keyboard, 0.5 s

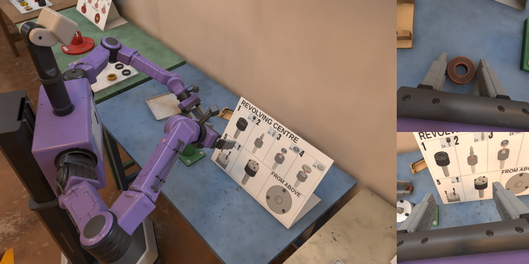R 62 781 755, 57 64 51, 66 0 -75, 94. L 2 1059 1125, 57 64 -51, -66 0 -75, 50. Base. Camera 1883, -1 71 70, 100 1 0

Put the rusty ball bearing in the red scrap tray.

L> r17 x15
